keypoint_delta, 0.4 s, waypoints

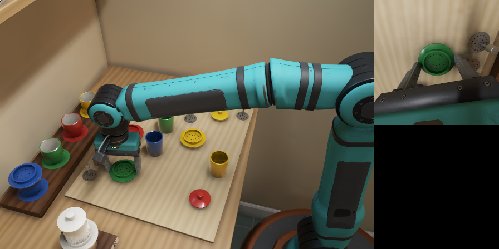R -183 734 600, 1 100 0, -100 1 8, 76. Camera 768, 0 69 73, 100 0 0

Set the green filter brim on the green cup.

R501499500475500502521499499
